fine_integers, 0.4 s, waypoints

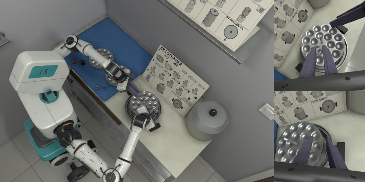R 536 -334 1016, 60 23 -77, -8 -94 -34, 38. L 513 -195 1069, 39 -42 -82, -73 -68 0, 18. Base. Camera 55 -707 2394, 31 35 -88, 82 -57 6
53562,-33423,101565,-26849,2654,-8720,3791,51265,-19469,106879,25559,-11168,8003,1784,0,0,0

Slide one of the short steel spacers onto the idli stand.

53577,-33414,101488,-26818,2600,-8706,3791,51857,-21239,107510,24871,-12116,7959,0,9,-1,-2
